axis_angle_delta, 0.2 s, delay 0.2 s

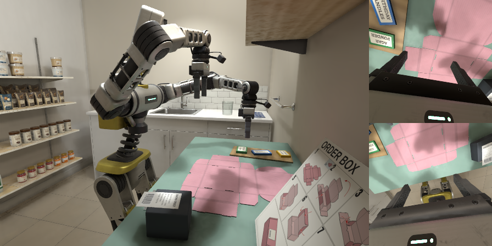R 341 -21 348, 0 0 -100, 0 -100 0, 110. L 526 148 160, 0 -7 -100, 4 -100 7, 110. Base. Camera 539 -848 405, -30 93 -20, 95 31 0

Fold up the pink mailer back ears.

right position: 1.6 -1.2 -1.4; rotation: 0.99 -0.12 0.00 0.5; gripper: 7.0
left position: 0.0 0.0 -2.2; rotation: 0.91 -0.34 -0.24 0.5; gripper: 7.0
base: 0.0 0.0 0.0
